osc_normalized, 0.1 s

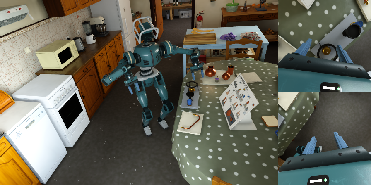R 457 -317 268, 36 9 -93, 24 -97 0, 60. L 456 327 184, 36 -2 -93, -6 -100 0, 84. Base. Camera 1758 -657 1146, -80 23 -56, 36 92 -14

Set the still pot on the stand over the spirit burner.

[0.000, 0.000, 0.000, 0.000, 0.000, 0.000, -0.09, -0.087, 0.124, 0.001, -0.001, 0.005, 0.090, -0.53, 0.000, 0.000, 0.000]
